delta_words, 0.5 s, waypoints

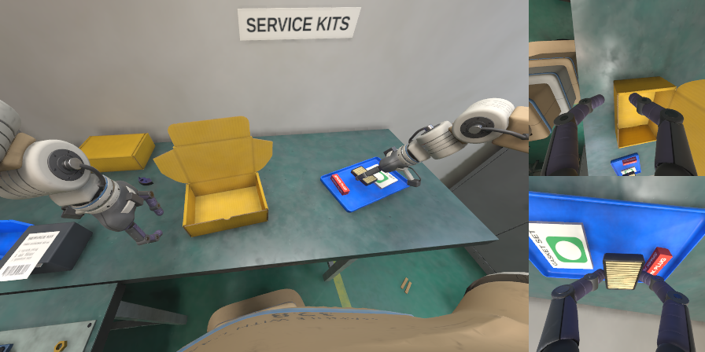R 366 464 422, -18 91 38, -90 0 -44, 47, tips 0 -24 146, 0 39 146. L -255 387 198, 9 98 20, -25 -17 95, 36, tips 0 26 146, 0 -26 146. Base. Head -14 48. Camera 1332, 0 75 67, 100 0 0

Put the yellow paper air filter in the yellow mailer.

R left 83 up 50 away 40 tipaway 1 ccw 16 tipright 3 close 15t500509497i500486498 L right 0 open 1t500500500i500500500 B500500500 E501500
